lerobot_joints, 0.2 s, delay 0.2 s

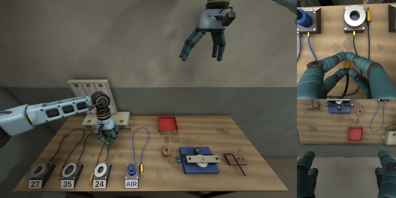R joints 140 14 -133 43 -39 110 109, 532 -204 457, 0 0 -100, 0 100 0, 112, tips 19 -66 131, 19 66 131, -19 66 131, -19 -66 131. L joints 89 51 -100 106 -75 90 141, 384 193 92, -36 -5 -93, 2 100 -6, 0, tips 19 5 131, 19 -8 131, -19 -9 131, -19 11 132. Torso joints 723. Base. Camera 139 -1 582, 75 -1 -66, -1 -100 0
{"right_j1.pos": 140.0, "right_j2.pos": 13.5, "right_j3.pos": -133.0, "right_j4.pos": 42.9, "right_j5.pos": -39.0, "right_j6.pos": 109.6, "right_j7.pos": 109.3, "right_grip.pos": 100, "right_thumb_x.pos": 18.6, "right_thumb_y.pos": -65.8, "right_thumb_z.pos": 131.2, "right_index_x.pos": 18.6, "right_index_y.pos": 65.7, "right_index_z.pos": 131.2, "right_middle_x.pos": -18.6, "right_middle_y.pos": 65.7, "right_middle_z.pos": 131.2, "right_ring_x.pos": -18.6, "right_ring_y.pos": -65.7, "right_ring_z.pos": 131.2, "left_j1.pos": 88.9, "left_j2.pos": 51.2, "left_j3.pos": -99.7, "left_j4.pos": 105.7, "left_j5.pos": -74.9, "left_j6.pos": 89.8, "left_j7.pos": 141.3, "left_grip.pos": 0, "left_thumb_x.pos": 18.6, "left_thumb_y.pos": 5.3, "left_thumb_z.pos": 130.8, "left_index_x.pos": 18.6, "left_index_y.pos": -7.5, "left_index_z.pos": 130.6, "left_middle_x.pos": -18.6, "left_middle_y.pos": -9.0, "left_middle_z.pos": 131.3, "left_ring_x.pos": -18.6, "left_ring_y.pos": 11.4, "left_ring_z.pos": 131.6, "t1.pos": 723.3, "forward.pos": 0.0, "left.pos": 0.0, "turn_left.pos": 0.0}

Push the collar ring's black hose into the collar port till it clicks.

{"right_j1.pos": 139.9, "right_j2.pos": 13.5, "right_j3.pos": -133.1, "right_j4.pos": 42.9, "right_j5.pos": -39.0, "right_j6.pos": 109.5, "right_j7.pos": 109.3, "right_grip.pos": 100, "right_thumb_x.pos": 18.6, "right_thumb_y.pos": -65.8, "right_thumb_z.pos": 131.2, "right_index_x.pos": 18.6, "right_index_y.pos": 65.7, "right_index_z.pos": 131.2, "right_middle_x.pos": -18.6, "right_middle_y.pos": 65.7, "right_middle_z.pos": 131.2, "right_ring_x.pos": -18.6, "right_ring_y.pos": -65.7, "right_ring_z.pos": 131.2, "left_j1.pos": 91.4, "left_j2.pos": 68.2, "left_j3.pos": -97.8, "left_j4.pos": 113.4, "left_j5.pos": -88.0, "left_j6.pos": 82.2, "left_j7.pos": 126.8, "left_grip.pos": 0, "left_thumb_x.pos": 18.6, "left_thumb_y.pos": 3.0, "left_thumb_z.pos": 129.8, "left_index_x.pos": 18.6, "left_index_y.pos": -2.8, "left_index_z.pos": 128.9, "left_middle_x.pos": -18.6, "left_middle_y.pos": -3.8, "left_middle_z.pos": 129.1, "left_ring_x.pos": -18.6, "left_ring_y.pos": 5.2, "left_ring_z.pos": 129.2, "t1.pos": 723.3, "forward.pos": 0.0, "left.pos": 0.0, "turn_left.pos": 0.0}
